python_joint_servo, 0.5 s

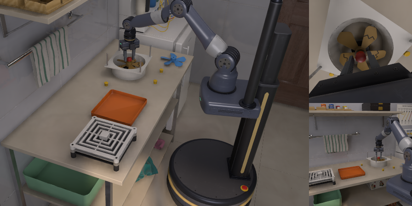R joints 21 57 57 0 67 36, 605 -209 92, -1 1 -100, -85 -53 0, 42. Torso joints 501. Base. Camera 402 1614 1087, 1 -81 -58, -100 -6 7
arm.servo_j([0.370, 0.997, 0.990, 0.008, 1.162, 0.636])
arm.gripper.move(0.042)
torso.move(0.501)
base.move(0.000, 0.000, 0.000)

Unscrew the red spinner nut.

arm.servo_j([0.372, 0.996, 0.995, 0.013, 1.157, 1.752])
